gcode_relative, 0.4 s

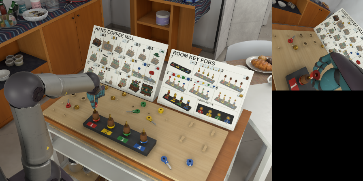R 443 205 965, 0 0 -100, 69 73 0, 19, tips 15 28 124, 24 61 125, 6 63 125, -10 42 56, -22 42 51. Base. Camera -104 -610 1783, 56 55 -61, 69 -72 -1

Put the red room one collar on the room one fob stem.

G91 G1 X0.0 Y0.3 Z-3.7 A0.0 B0.0 C0.0 S4.4
